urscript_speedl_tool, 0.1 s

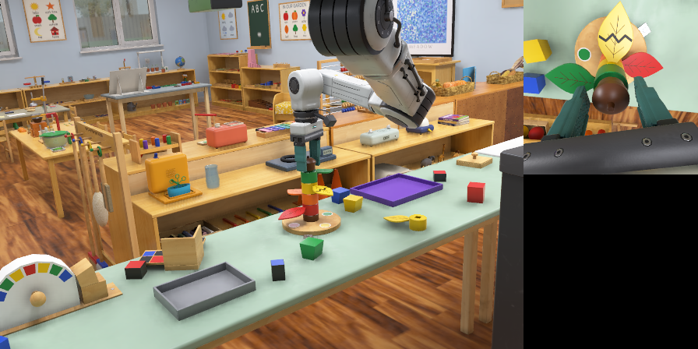R 104 385 1384, 0 100 0, -62 0 -78, 57. Base. Camera 1368, -2 28 96, 100 7 0

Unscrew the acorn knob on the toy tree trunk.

speedl(in_tool([0.000, 0.000, 0.000, 0.00, 0.00, 0.00]), a=5)
rq_move(210)
set_base([0.000, 0.000, 0.00])
